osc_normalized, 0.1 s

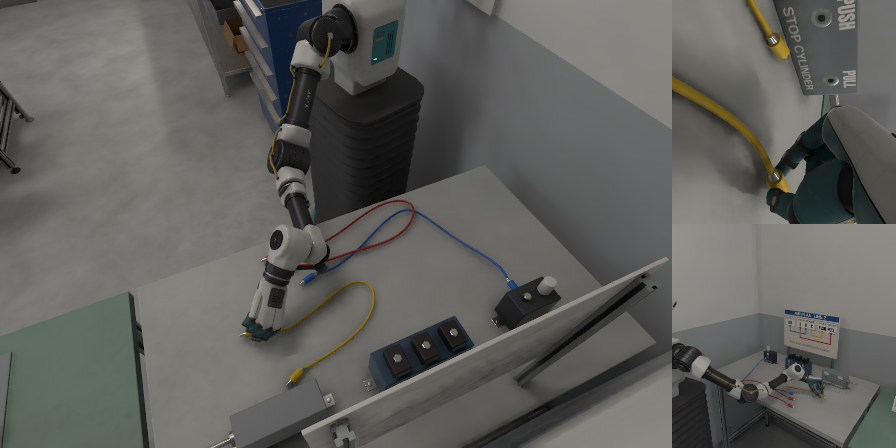R 495 -698 882, -22 -60 -77, 91 -40 5, 2, tips 13 35 124, 16 60 125, 7 45 63, -10 43 56, -22 42 51. Base. Camera 878 -712 1700, -51 33 -80, 57 82 -3

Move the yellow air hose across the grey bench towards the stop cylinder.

[0.002, -0.006, -0.017, 0.000, 0.000, 0.000, 1.00, -0.003, -0.017, 0.009, -0.003, 0.017, 0.006, 0.000, 0.000, 0.000, 0.000, 0.000, 0.000, 0.000, 0.000, 0.000, 0.000, 0.000, 0.000]
